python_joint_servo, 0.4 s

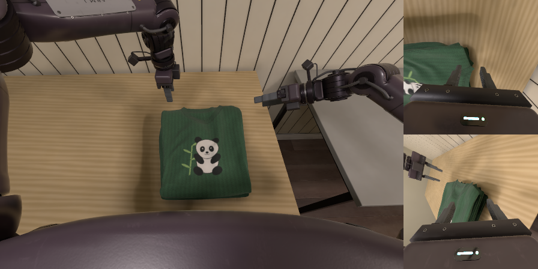R joints 51 69 -55 95 -51 30 -80, 538 -215 159, 25 80 -55, 42 -60 -68, 76. L joints 109 15 -119 71 -74 25 55, 583 113 156, 0 1 -100, 100 0 0, 44. Torso joints 710. Base. Head 0 58. Camera 125 -2 606, 53 0 -85, 0 -100 0
right.servo_j([0.893, 1.206, -0.960, 1.666, -0.896, 0.524, -1.394])
right.gripper.move(0.076)
left.servo_j([1.911, 0.270, -2.076, 1.246, -1.283, 0.431, 0.957])
left.gripper.move(0.044)
torso.move(0.710)
base.move(0.000, 0.000, 0.000)
head.move(-0.003, 1.012)

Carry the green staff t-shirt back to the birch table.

right.servo_j([1.040, 1.151, -1.016, 1.670, -1.055, 0.390, -1.559])
right.gripper.move(0.067)
left.servo_j([1.909, 0.277, -2.074, 1.256, -1.281, 0.425, 0.961])
head.move(-0.005, 1.011)
